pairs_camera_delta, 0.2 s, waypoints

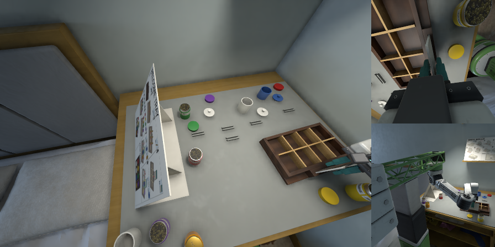R 511 149 419, 0 53 85, 27 82 -51, 18. Base. Head -12 58. Camera 534, 0 -53 -85

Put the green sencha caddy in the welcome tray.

position x=+0 y=+0 z=+0 rotation rx=+0.1 ry=+0.0 rz=+0.0 | base forward=+0 left=+0 turn_left=+0.0 | head pan=-0.7 tilt=-0.1
